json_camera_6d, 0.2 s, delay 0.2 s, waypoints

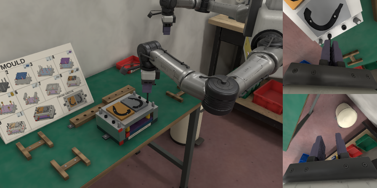R 148 -370 1559, -1 83 56, -4 -56 83, 28. L 23 -21 1104, -5 83 56, -2 -56 83, 6. Base. Camera 754, 1 -83 -56
{"right": {"position": [0.148, -0.370, 1.559], "rotation": [-0.999, 0.014, -0.036, -0.038, -0.555, 0.831], "gripper": 0.028}, "left": {"position": [0.023, -0.021, 1.104], "rotation": [-0.999, -0.028, -0.039, -0.016, -0.561, 0.828], "gripper": 0.006}, "base": [0.000, 0.000, 0.000]}

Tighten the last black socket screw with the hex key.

{"right": {"position": [0.147, -0.370, 1.559], "rotation": [-0.999, 0.010, -0.036, -0.036, -0.547, 0.837], "gripper": 0.028}, "left": {"position": [0.023, -0.021, 1.107], "rotation": [-0.609, -0.484, 0.629, 0.793, -0.333, 0.511], "gripper": 0.000}, "base": [0.000, 0.000, 0.001]}
